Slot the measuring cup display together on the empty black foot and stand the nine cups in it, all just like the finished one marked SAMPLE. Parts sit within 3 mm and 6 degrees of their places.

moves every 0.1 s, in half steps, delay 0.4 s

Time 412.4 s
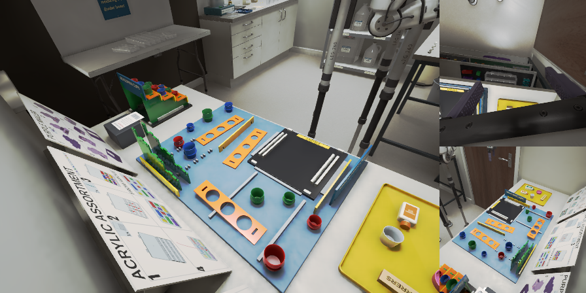C541 R667574395500600500592500462110e734538451

hold
B503499498
B511495494
B523489487
B535484481
B544479475
B552475471
B557472467
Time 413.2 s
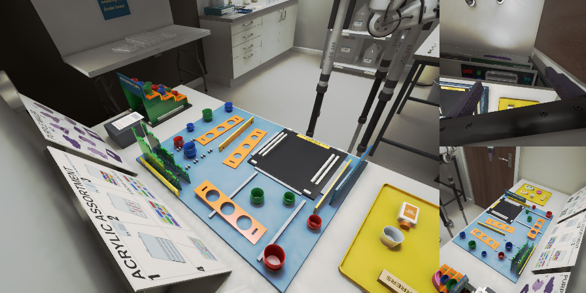C541 R664574393500600500592500461110e732538449

B560471465
B560470465
B559471466
B555473469
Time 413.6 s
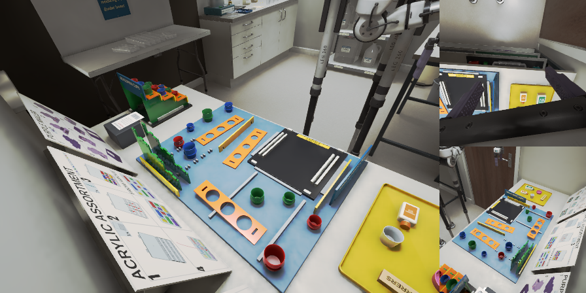C541 R636574381500600500589500454110e711538434

B549477472
B541481477
B531486482
B520491489
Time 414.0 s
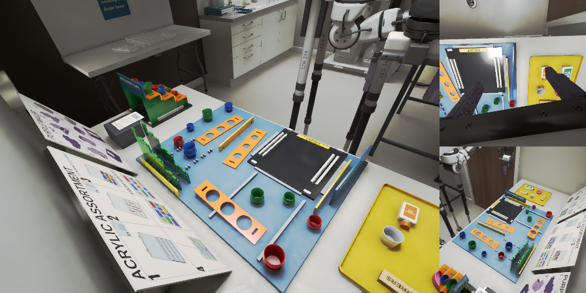C541 R597574369500600501584500445110e677538414

B508496495
hold
hold
hold
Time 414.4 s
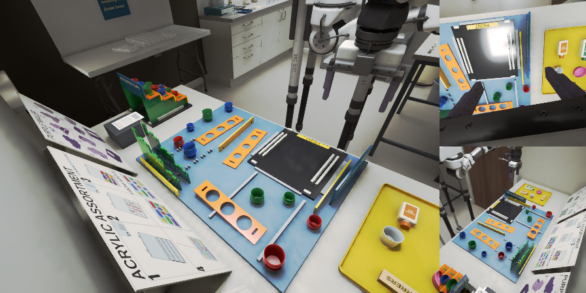C541 R573574363500600501580500440110e653538402

hold
hold
hold
E502502
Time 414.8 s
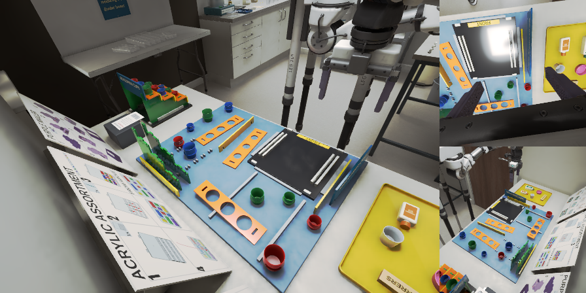C541 R572574363500600500580500440110e650538401

E516517
E539542
E558562
E560564
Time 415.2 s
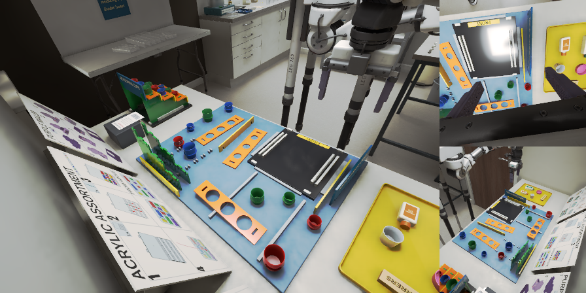C541 R572574363500600500580500440110e650538401

E542545
hold
hold
hold
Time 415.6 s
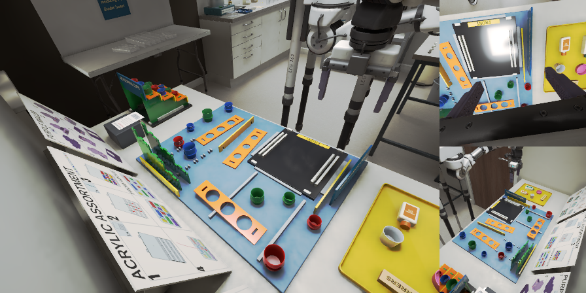C541 R571574363500600500580500440110e650538401

hold
hold
hold
R491486502500496500460
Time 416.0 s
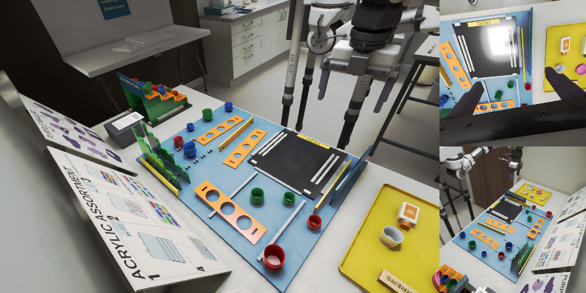C541 R571574363500600500580500440110e650538401

R476474506500492500460
R440478511500482500460
R406492517500472500500e435464467
R381506523500464500500e416460460
R373516525500462500460e407464459
R371520527500460500460e398484455
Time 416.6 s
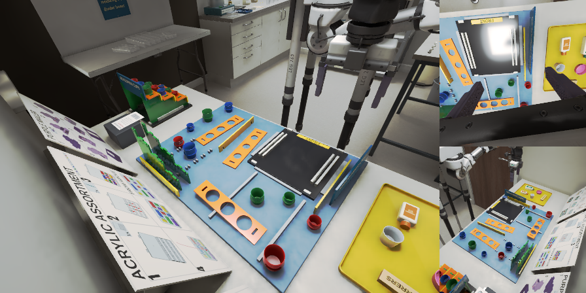C541 R568571364500600500582500443110e648536400

R370522525500460500460e391508450
R368522527500458503473
R368522527500458503500
R370520525499460501500e378520469
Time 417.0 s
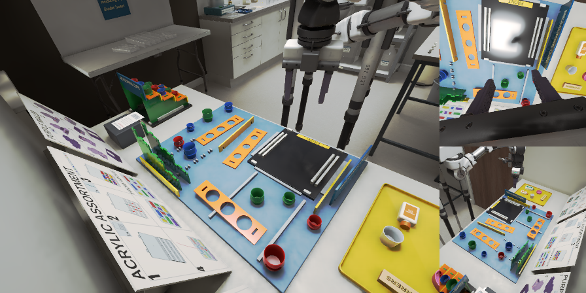C541 R544572368501600501594499466059e632529392

R368522527499460501500e372522477
R367524525500460500500e374514492
R370522525499460501500e375500507
R370520525499460501500e374506516
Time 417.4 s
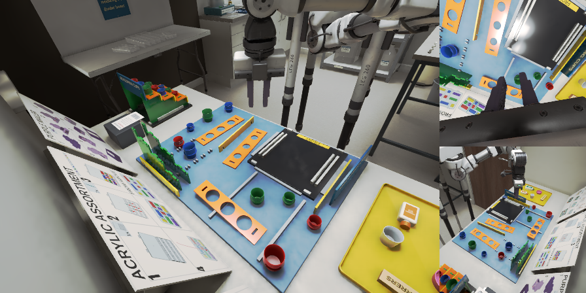C541 R517577374501600501600499495024e608529384

R368520524499460501500e374510524
R368522524499460501500e372516534
R368522524499460501500e373520544
R370524525500458503500e372524555
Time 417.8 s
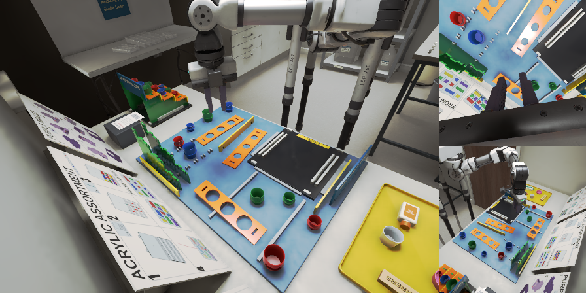C541 R490581379501600501597498524024e582532382

R370526525500460503500
R383536522499464501500
R401548519499470501500
R440552508497482503500
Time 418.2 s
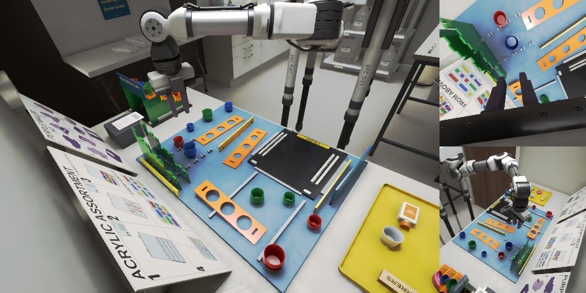C541 R463585384502600501586498551024e555535388

R474546501497492503500
R496526496499498501500
R500510497
hold
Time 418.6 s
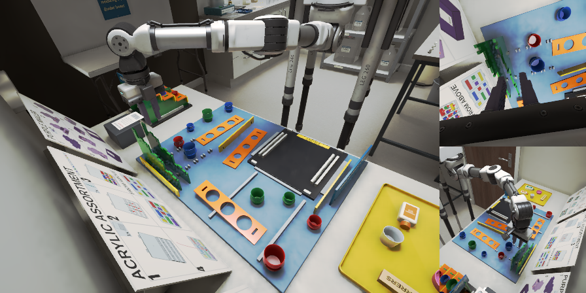C541 R440594389501600501572498570024e530543404

hold
R497514494
R496528493500498500500
R496542493
